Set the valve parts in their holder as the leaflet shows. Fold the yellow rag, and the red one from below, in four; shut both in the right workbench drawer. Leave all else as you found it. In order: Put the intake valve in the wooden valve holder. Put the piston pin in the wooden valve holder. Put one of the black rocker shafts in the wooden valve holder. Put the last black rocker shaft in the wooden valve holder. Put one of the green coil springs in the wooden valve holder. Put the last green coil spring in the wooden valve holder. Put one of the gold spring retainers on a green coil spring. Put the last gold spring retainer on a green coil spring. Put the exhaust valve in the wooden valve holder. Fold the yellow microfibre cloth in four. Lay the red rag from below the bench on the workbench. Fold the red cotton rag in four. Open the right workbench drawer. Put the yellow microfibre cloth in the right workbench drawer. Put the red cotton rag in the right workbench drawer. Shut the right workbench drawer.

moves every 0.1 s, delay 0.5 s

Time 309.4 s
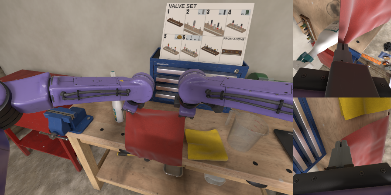C535 R539594356513588546478548415002e589534272 L478596369467579551471543415001e423542303 E510535

R507516525499500501500 L506514524499499501500
R507516524499500501500 L507515524499499501500
R507517523498500501500 L507516523499499501500
R507518523 L506517522
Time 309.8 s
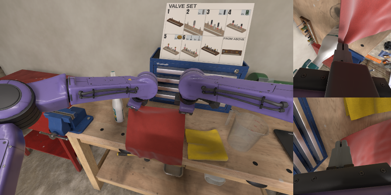C535 R541598364512589544477546414002e587538276 L480600377465580549472541413001e429545306 E510535

R506520522 L505518522499499500500
R506521522499500500500 L505519521
R505520519 L505518519499500500500
R505517517499500500500 L505516516499500500500
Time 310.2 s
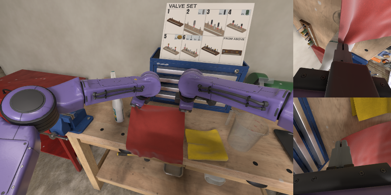C535 R543603373512590542477544413002e584546282 L483605386463580547472539412001e438551310 E510535

R504513513 L503512512
R503509509 L502508509
hold
R500502502500500500500
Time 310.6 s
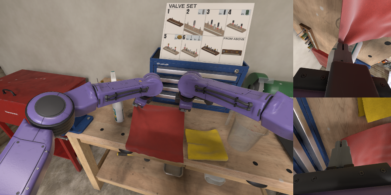C535 R545609380511591540477542412002e581550285 L484610392462581545473538411001e443556312 E510535

R500500500
L500500500
hold
hold
